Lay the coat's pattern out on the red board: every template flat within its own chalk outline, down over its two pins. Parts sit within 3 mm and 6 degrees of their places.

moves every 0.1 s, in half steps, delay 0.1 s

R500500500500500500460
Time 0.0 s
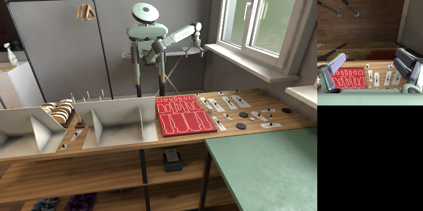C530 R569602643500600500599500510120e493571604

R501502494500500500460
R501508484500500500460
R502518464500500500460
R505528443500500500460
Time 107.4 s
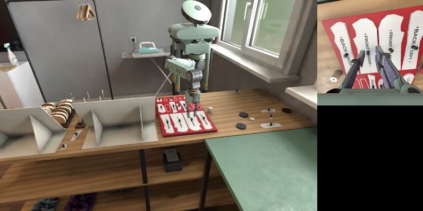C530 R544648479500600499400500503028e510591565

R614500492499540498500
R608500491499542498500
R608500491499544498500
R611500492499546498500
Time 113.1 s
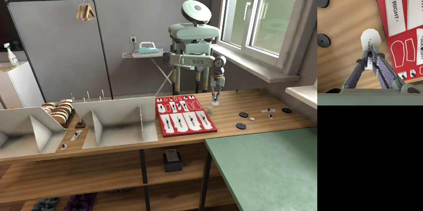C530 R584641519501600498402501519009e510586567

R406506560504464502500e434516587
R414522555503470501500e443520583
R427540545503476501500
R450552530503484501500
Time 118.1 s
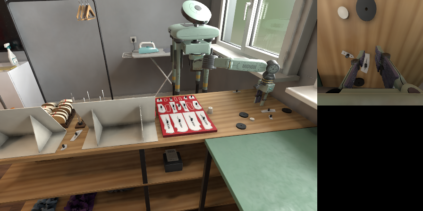C530 R663648511498600507476493597028e577586541

R592524502500524500500
R569538506498516501500
R542546505497510499500
R517536503
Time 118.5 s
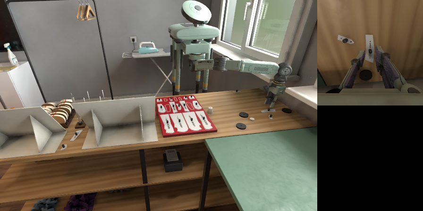C530 R680653513498600508491492599028e597591543

R503522501
hold
hold
hold
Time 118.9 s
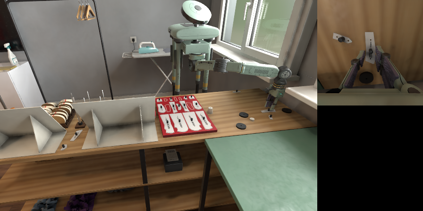C530 R681657513499600507492493599028e598593542

R499512503
R498524504500500500490
R499526503
R500516500500500500472
R501510502
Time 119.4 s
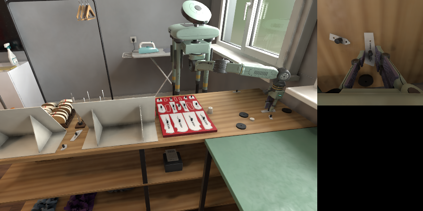C530 R681661513499600507492493599024e598595542

R498504501
hold
hold
R500502500
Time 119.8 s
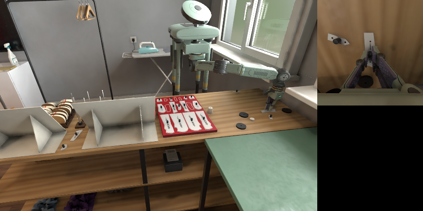C530 R681662513499600507492493599009e597595542

R500500500
R499486498
R498468497
R484444491500496500500
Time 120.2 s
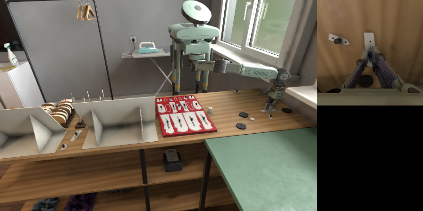C530 R681660513499600507492493599009e597595542

R468432488500492500500
R438442487500488500500
R414466491501482497500
R396486497501474497500
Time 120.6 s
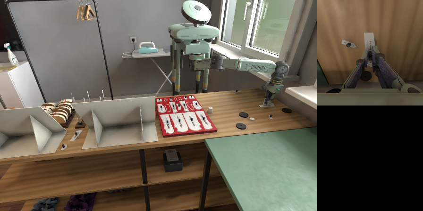C530 R675649511499600506487494599009e592588542

R386496501500468500500e385494495
R381500504500462500500e382498501
R380502505501456497500
R381502507501452497500
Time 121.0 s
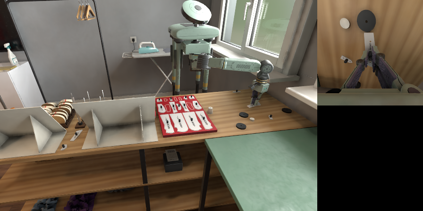C530 R649647511500600505462495592009e568586541

R381502511499450498500
R383500513500450500500
R384500515500452500500
R385502516500452500500
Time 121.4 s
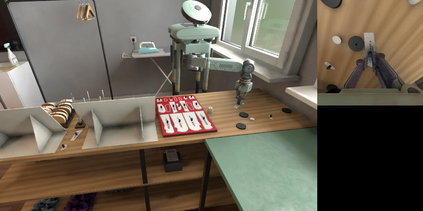C530 R625647513500600504433497574009e544585546

R383502520499450498500
R387500522499452498500
R385500523500452500500
R384500526500450500500e410524567
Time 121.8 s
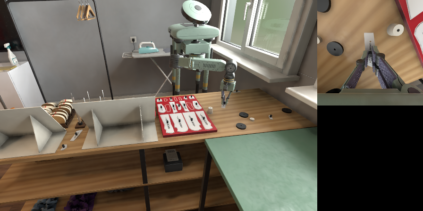C530 R601648517500600502411499546009e523587556

R386500528500452500500e413530572
R385502531500454500500
R389500533500458500500
R387500534498462501500
